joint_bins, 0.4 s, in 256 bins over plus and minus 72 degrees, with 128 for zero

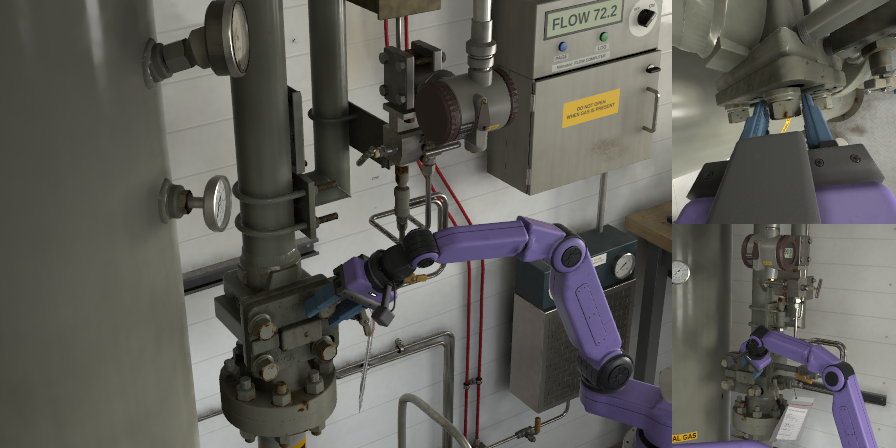R joints 17 -56 18 63 -35 62 102, 588 189 1312, 76 -4 -65, -55 -56 -61, 43. Camera 150 1709 2285, 23 -86 -46, -97 -25 -3

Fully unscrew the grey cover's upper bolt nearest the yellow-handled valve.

143 113 115 163 99 80 180 117
